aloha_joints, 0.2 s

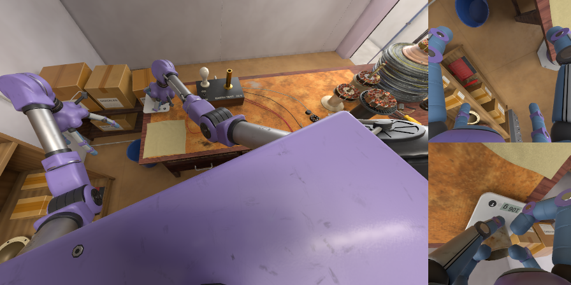R joints 48 -16 42 27 -86 -18, 793 2 77, 28 27 -92, 55 74 38, 15, tips 0 0 179, 34 0 132, 0 35 132, -34 0 132. L joints 36 12 81 119 161 -163, 648 351 166, 0 0 -100, 0 -100 0, 195, tips 0 110 179, 110 0 179, 0 -110 179, -110 0 179. Camera 78 -27 750, 42 -20 -88, -42 -91 0
[0.624, 0.202, 1.421, 2.081, 2.808, -2.850, 1.00, 0.000, 0.110, 0.179, 0.110, 0.000, 0.179, 0.000, -0.110, 0.179, -0.110, 0.000, 0.179, 0.843, -0.277, 0.741, 0.477, -1.509, -0.307, 0.07, 0.000, 0.000, 0.179, 0.034, 0.000, 0.132, 0.000, 0.035, 0.132, -0.034, 0.000, 0.132]

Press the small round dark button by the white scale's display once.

[0.624, 0.202, 1.422, 2.081, 2.808, -2.849, 1.00, 0.000, 0.110, 0.179, 0.110, 0.000, 0.179, 0.000, -0.110, 0.179, -0.110, 0.000, 0.179, 0.839, -0.276, 0.747, 0.478, -1.509, -0.310, 0.07, 0.000, 0.000, 0.179, 0.034, 0.000, 0.132, 0.000, 0.034, 0.132, -0.035, 0.000, 0.132]
